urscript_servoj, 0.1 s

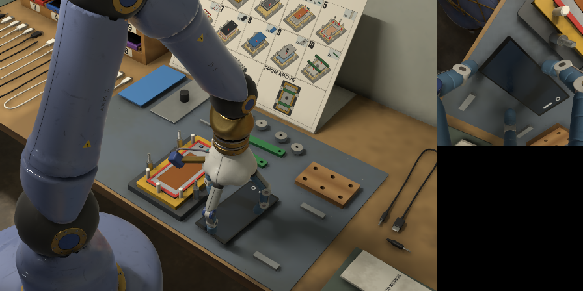R joints 24 12 12 136 -4 33 -18, 362 -65 49, 0 1 -100, 99 17 0, 91, tips 0 -54 146, 46 26 147, -47 27 147. Torso joints 474. Base. Camera -268 -530 865, 60 47 -65, 63 -78 2
servoj([0.4163, 0.2088, 0.2140, 2.3691, -0.0720, 0.5708, -0.3162])
rq_move(92)
set_thumb([0.000, -0.054, 0.146])
set_index([0.046, 0.026, 0.147])
set_middle([-0.047, 0.027, 0.147])
set_torso([0.474])
set_base([0.000, 0.000, 0.0000])

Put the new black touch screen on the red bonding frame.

servoj([0.4058, 0.2289, 0.2072, 2.3798, -0.0919, 0.5385, -0.2981])
set_base([0.000, 0.000, -0.0002])
